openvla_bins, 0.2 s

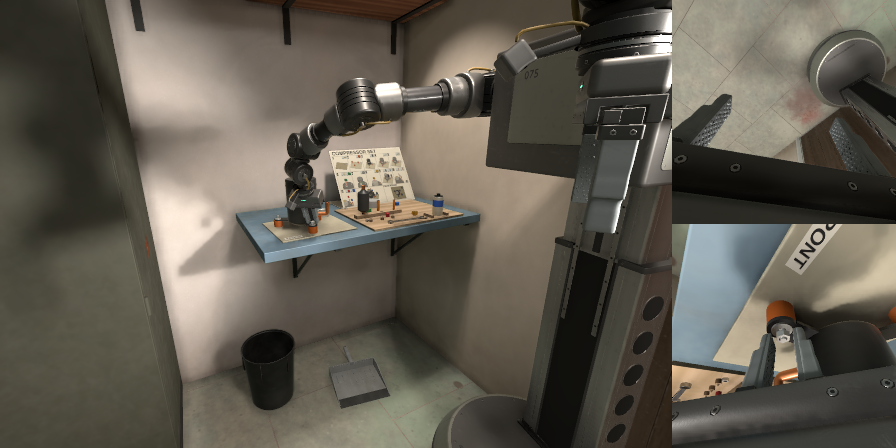R -85 -16 1122, 15 73 67, -96 -5 27, 22. L 249 -21 305, 2 96 29, 53 -26 81, 110. Base. Camera 356, -3 -96 -28

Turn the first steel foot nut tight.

128 128 128 127 53 107 50 128 128 128 128 128 128 255 128 128 128
